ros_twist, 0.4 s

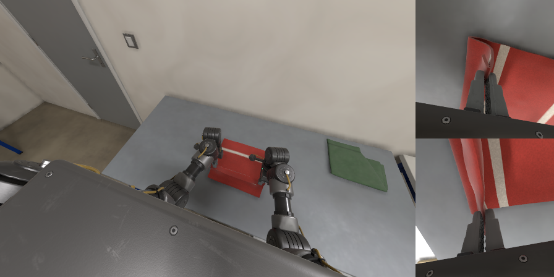R 455 -137 890, -18 0 -98, 98 -4 -18, 5. L 465 108 891, -18 -17 -97, 98 -4 -18, 4. Base. Head 20 54. Camera 120 25 1626, 55 20 -81, 34 -94 0

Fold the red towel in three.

right_twist: {linear: {x: -0.001, y: 0.000, z: 0.001}, angular: {x: 0.00, y: 0.00, z: 0.00}}
right_gripper: {position: 0.000}
left_twist: {linear: {x: 0.000, y: 0.000, z: 0.000}, angular: {x: 0.00, y: 0.00, z: 0.00}}
left_gripper: {position: 0.000}
cmd_vel: {linear: {x: 0.000, y: 0.000}, angular: {z: 0.000}}
head: {pan: 0.00, tilt: 0.00}
